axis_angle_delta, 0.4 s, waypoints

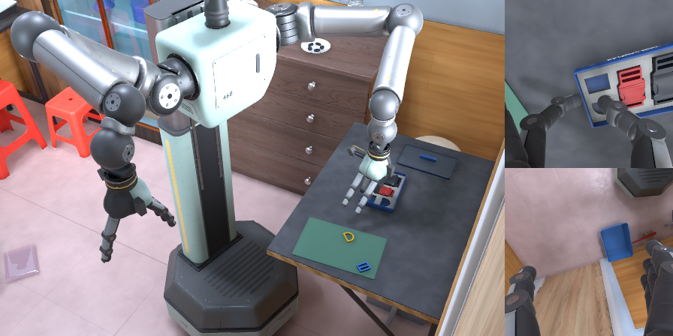R 361 -526 1135, 0 0 -100, 0 100 0, 126, tips 0 -75 145, 23 74 147, 0 74 147, -23 74 147. L 495 161 851, 0 1 -100, 2 100 1, 18, tips 0 20 144, 23 -102 130, 0 -16 146, -23 -102 130. Base. Camera 1080 -859 1972, -55 51 -66, 71 71 -4

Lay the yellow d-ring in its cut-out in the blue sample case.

right position: 0.0 0.0 0.0; rotation: 0.08 -0.98 -0.16 0.1
left position: 2.3 -10.3 -0.3; rotation: -0.02 0.00 -1.00 18.7; gripper: 1.5; thumb: 0.0 -0.2 0.0; index: 0.0 0.1 0.0; middle: 0.0 0.2 0.1; ring: 0.0 0.1 0.0
base: 0.0 0.0 0.0
